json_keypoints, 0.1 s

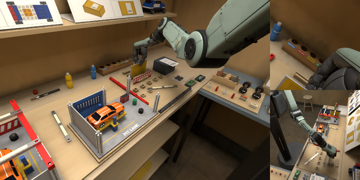R 256 -675 916, 3 -3 -100, 70 -71 5, 1, tips 20 43 149, 31 64 150, 8 64 150, -14 48 80. Base. Camera 326 148 1292, -6 -82 -57, -100 2 8
{"arm": {"points": [252.2, -670.6, 1035.6, 248.6, -666.9, 915.2, 263.7, -682.1, 916.2], "thumb": [19.6, 43.3, 149.1], "index": [31.0, 64.0, 150.2], "middle": [8.4, 63.7, 150.2], "ring": [-13.8, 48.5, 79.6]}, "base": [0.0, 0.0, 0.000]}

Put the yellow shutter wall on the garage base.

{"arm": {"points": [252.2, -670.8, 1049.2, 249.2, -667.6, 928.8, 263.2, -681.8, 929.7], "thumb": [20.6, 53.5, 145.1], "index": [29.9, 60.4, 148.2], "middle": [7.4, 58.7, 147.6], "ring": [-13.8, 48.5, 75.6]}}
